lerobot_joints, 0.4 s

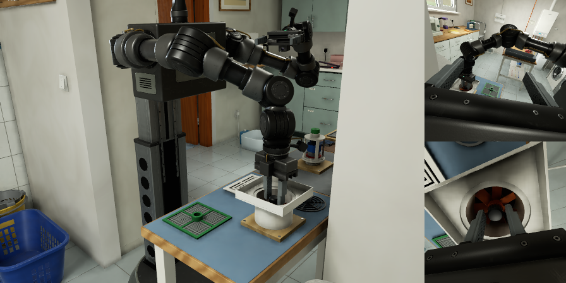R joints 95 14 -127 65 -59 19 -117, 635 -217 934, 0 0 -100, 99 -14 0, 36. L joints 56 41 -21 138 -53 2 -80, 429 75 1324, 22 -97 -7, -98 -21 -2, 110. Torso joints 818. Base. Camera 1105 -961 1389, -65 69 -32, 74 68 -2
{"right_j1.pos": 95.2, "right_j2.pos": 13.8, "right_j3.pos": -126.5, "right_j4.pos": 64.9, "right_j5.pos": -59.1, "right_j6.pos": 18.7, "right_j7.pos": -117.0, "right_grip.pos": 33, "left_j1.pos": 56.2, "left_j2.pos": 40.6, "left_j3.pos": -20.8, "left_j4.pos": 137.5, "left_j5.pos": -53.3, "left_j6.pos": 2.5, "left_j7.pos": -80.0, "left_grip.pos": 100, "t1.pos": 818.0, "forward.pos": 0.0, "left.pos": 0.0, "turn_left.pos": 0.0}

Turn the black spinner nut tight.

{"right_j1.pos": 96.6, "right_j2.pos": 12.9, "right_j3.pos": -130.9, "right_j4.pos": 65.9, "right_j5.pos": -55.2, "right_j6.pos": 21.1, "right_j7.pos": -155.8, "right_grip.pos": 0, "left_j1.pos": 56.1, "left_j2.pos": 40.7, "left_j3.pos": -20.8, "left_j4.pos": 137.5, "left_j5.pos": -53.3, "left_j6.pos": 2.5, "left_j7.pos": -80.1, "left_grip.pos": 100, "t1.pos": 818.6, "forward.pos": 0.1, "left.pos": 0.0, "turn_left.pos": 0.0}
